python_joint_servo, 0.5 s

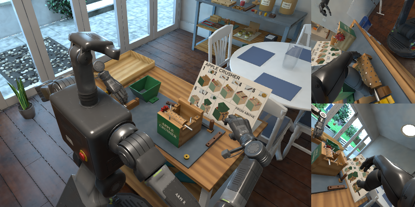R joints 4 62 12 105 121 -55 -60, 441 -320 265, 44 46 -77, 39 67 63, 35, tips 15 22 125, 24 72 125, 6 72 125, -10 40 67, -21 39 60. L joints -7 60 9 106 96 -80 -84, 345 377 80, 22 1 -97, -3 100 1, 96, tips 16 15 121, 22 -112 120, 4 -111 123, -13 -107 122, -28 -105 102. Torso joints 324. Base. Camera -295 -637 1035, 53 55 -65, 72 -69 0
right.servo_j([0.062, 1.084, 0.212, 1.839, 2.119, -0.966, -1.046])
right.gripper.move(0.035)
right.move_thumb(0.015, 0.022, 0.125)
right.move_index(0.024, 0.072, 0.125)
right.move_middle(0.006, 0.072, 0.125)
right.move_ring(-0.010, 0.040, 0.067)
right.move_little(-0.021, 0.039, 0.060)
left.servo_j([-0.119, 1.050, 0.164, 1.844, 1.668, -1.390, -1.470])
left.gripper.move(0.096)
left.move_thumb(0.016, 0.015, 0.121)
left.move_index(0.022, -0.112, 0.120)
left.move_middle(0.004, -0.111, 0.123)
left.move_ring(-0.013, -0.107, 0.122)
left.move_little(-0.028, -0.105, 0.102)
torso.move(0.324)
base.move(0.000, 0.000, 0.000)

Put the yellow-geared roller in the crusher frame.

right.servo_j([0.168, 1.030, 0.079, 1.746, 2.166, -1.057, -1.073])
right.move_thumb(0.015, 0.021, 0.125)
right.move_index(0.024, 0.073, 0.125)
right.move_ring(-0.010, 0.040, 0.066)
left.servo_j([0.043, 1.152, 0.146, 1.947, 1.768, -1.450, -1.266])
left.move_thumb(0.013, -0.003, 0.124)
left.move_index(0.021, -0.098, 0.124)
left.move_middle(0.004, -0.096, 0.125)
